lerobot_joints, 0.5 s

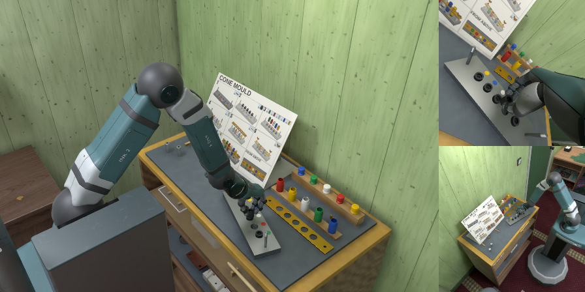R joints 96 36 125 -18 0, 25 -489 944, 0 1 -100, -10 -99 -1, 15, tips 15 33 124, 24 63 125, 6 62 125. Torso joints 740. Base. Camera -685 149 1918, 64 -47 -60, -60 -80 -1
{"j1.pos": 95.8, "j2.pos": 36.0, "j3.pos": 125.5, "j4.pos": -18.1, "j5.pos": 0.2, "grip.pos": 15, "thumb_x.pos": 14.6, "thumb_y.pos": 32.8, "thumb_z.pos": 124.1, "index_x.pos": 23.9, "index_y.pos": 62.9, "index_z.pos": 125.2, "middle_x.pos": 5.8, "middle_y.pos": 62.2, "middle_z.pos": 124.5, "t1.pos": 740.5, "forward.pos": 0.0, "left.pos": 0.0, "turn_left.pos": 0.0}

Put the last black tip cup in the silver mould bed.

{"j1.pos": 98.8, "j2.pos": 39.3, "j3.pos": 124.6, "j4.pos": -20.6, "j5.pos": -0.1, "grip.pos": 0, "thumb_x.pos": 15.4, "thumb_y.pos": 45.1, "thumb_z.pos": 120.5, "index_x.pos": 21.9, "index_y.pos": 54.9, "index_z.pos": 122.2, "middle_x.pos": 5.7, "middle_y.pos": 56.3, "middle_z.pos": 122.2, "t1.pos": 740.5, "forward.pos": 0.1, "left.pos": 0.0, "turn_left.pos": 0.0}
